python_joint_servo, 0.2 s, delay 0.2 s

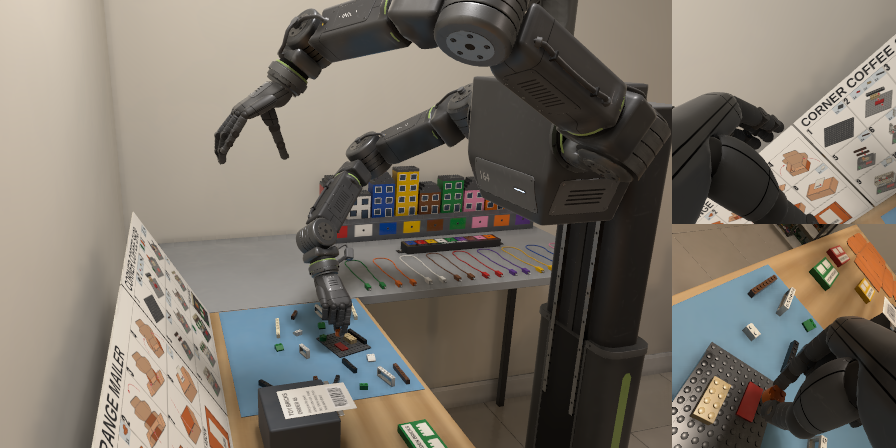R joints 48 56 -87 100 99 -45 -72, 377 -171 847, 1 0 -100, -16 99 0, 4, tips 13 29 104, 13 53 106, 6 38 53, -8 35 47, -18 34 43. L joints 124 12 -110 87 88 -69 76, 569 -22 1250, 0 0 -100, -100 0 0, 81, tips 13 10 103, 18 -89 104, 3 -90 105, -11 -90 102, -24 -88 86. Torso joints 834. Base. Camera 697 897 1412, -27 -92 -29, -96 27 1
right.servo_j([0.843, 0.969, -1.511, 1.745, 1.723, -0.782, -1.263])
right.gripper.move(0.004)
right.move_thumb(0.013, 0.029, 0.104)
right.move_index(0.013, 0.053, 0.106)
right.move_middle(0.006, 0.038, 0.053)
right.move_ring(-0.008, 0.035, 0.047)
right.move_little(-0.018, 0.034, 0.043)
left.servo_j([2.161, 0.211, -1.923, 1.521, 1.531, -1.205, 1.327])
left.gripper.move(0.081)
left.move_thumb(0.013, 0.010, 0.103)
left.move_index(0.018, -0.089, 0.104)
left.move_middle(0.003, -0.090, 0.105)
left.move_ring(-0.011, -0.090, 0.102)
left.move_little(-0.024, -0.088, 0.086)
torso.move(0.834)
base.move(0.000, 0.000, 0.000)

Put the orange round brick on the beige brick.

right.servo_j([0.795, 1.028, -1.509, 1.745, 1.775, -0.838, -1.459])
right.gripper.move(0.000)
right.move_thumb(0.014, 0.038, 0.101)
right.move_index(0.014, 0.045, 0.103)
left.servo_j([2.160, 0.212, -1.923, 1.520, 1.531, -1.205, 1.325])
